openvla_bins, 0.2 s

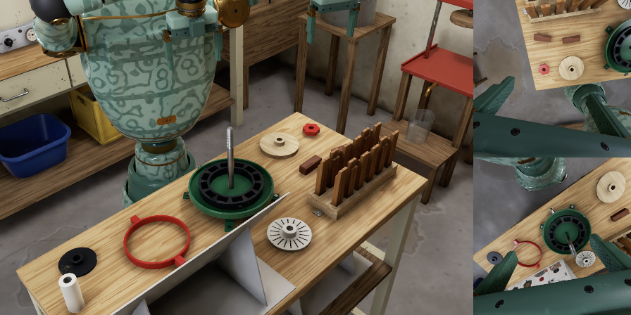R -101 -237 1196, 1 79 62, 92 -24 30, 110. L 249 -325 1311, 0 80 60, -93 22 -30, 110. Base. Camera 921, -1 -79 -61

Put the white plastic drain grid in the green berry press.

128 128 128 128 128 128 255 134 128 133 120 132 138 255 128 128 128
